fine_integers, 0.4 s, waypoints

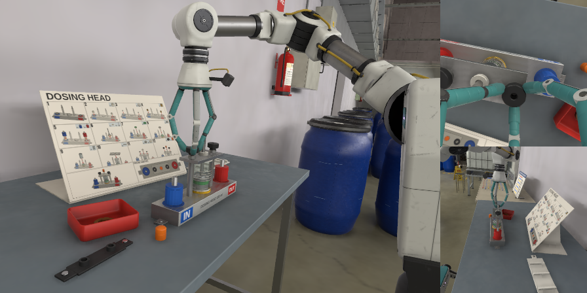R 524 -3 160, 0 -5 -100, 29 95 -5, 26, tips 0 -19 199, 18 10 199, -15 10 199. Base. Camera 113 584 308, 48 -85 -19, -86 -51 9
52378,-260,16028,4632,30973,-826,2564,0,-1930,19900,1771,984,19945,-1522,981,19874,0,0,0

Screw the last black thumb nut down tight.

52385,-275,16145,4680,30953,-851,1077,0,-1330,19700,861,494,19640,-734,366,19573,-3,-14,0
